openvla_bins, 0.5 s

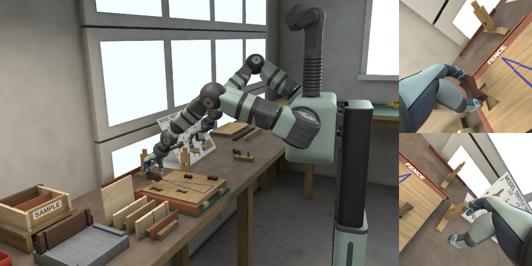R -8 67 1612, 3 97 25, -79 -13 60, 58, tips 13 4 104, 20 75 105, 5 75 105, -9 34 55. L -190 175 1429, 3 97 25, 86 10 -50, 52, tips 14 -9 104, 20 -73 106, 6 -73 105, -9 -36 46. Base. Camera 642, -4 -97 -25

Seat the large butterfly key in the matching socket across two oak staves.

175 118 211 130 162 136 185 128 128 128 128 128 128 128 128 128 128 128 128 128 129 129 128 128 128 117 127 128 128 128 128 128 128 128 128 128 128 128 128 128 128
